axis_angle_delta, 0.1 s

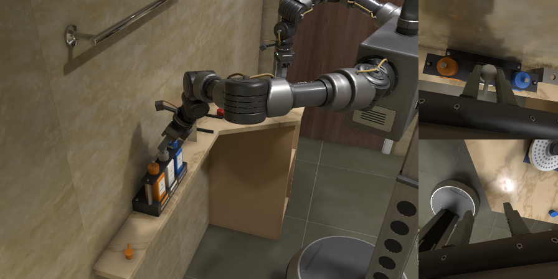R 514 -142 1012, 0 0 -100, 69 -72 0, 52. L 583 521 999, 52 16 -84, 28 -96 0, 25. Base. Camera -191 1318 1743, 50 -67 -55, -80 -60 0

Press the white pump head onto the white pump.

right position: 0.1 0.0 0.0; rotation: -0.51 0.86 -0.02 0.1
left position: 0.0 0.0 -1.3; rotation: -0.32 0.94 -0.08 0.6; gripper: 1.2
base: 0.0 0.0 0.0
